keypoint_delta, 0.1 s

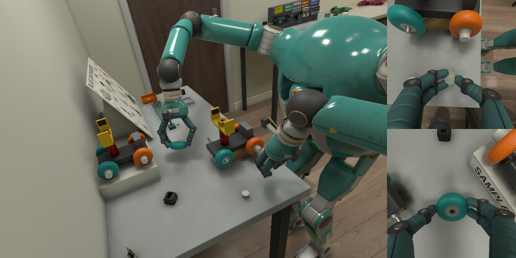R -120 424 584, -6 96 -27, -98 -1 18, 53, tips 0 -35 145, 12 34 146, -12 35 147. L 143 436 430, -14 93 34, 92 0 38, 9, tips 0 13 144, 12 -13 146, -12 -13 146. Base. Camera 489, -9 54 84, 99 16 0

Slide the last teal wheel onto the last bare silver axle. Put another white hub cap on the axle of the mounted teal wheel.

R507502527490489473518489459t500514497i500490498m500487498 L492506483480484528497485535t500490495i500509497m500508497 B500500500
